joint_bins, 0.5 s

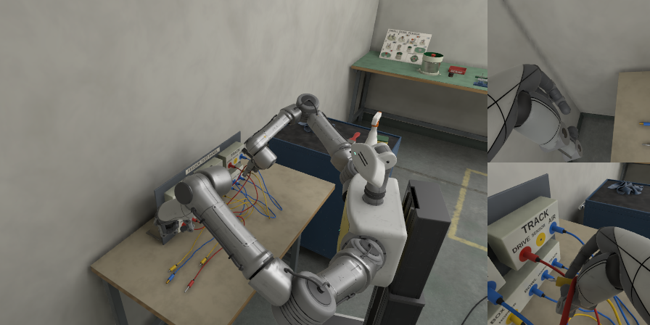R joints 104 73 -95 119 -111 102 -7, 568 -326 213, 55 -3 -83, -14 -99 -5, 1, tips 18 38 122, 19 62 124, 7 49 68, -11 47 60. L joints 115 87 -80 87 -84 83 -134, 602 349 462, 5 -17 -98, -96 -29 0, 10, tips 17 -32 122, 18 -70 124, 7 -47 80, -11 -43 71. Torso joints 654. Base. Camera 245 1027 1171, 20 -81 -54, -97 -24 1

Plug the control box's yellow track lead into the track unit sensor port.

116 139 124 92 126 127 121 1 128 129 128 128 128 128 128 128 128 128 128 128 128 128 128 128 128 128 128 25 128 128 128 128 128 128 128 128 128 128 128 128 128 128 128 128
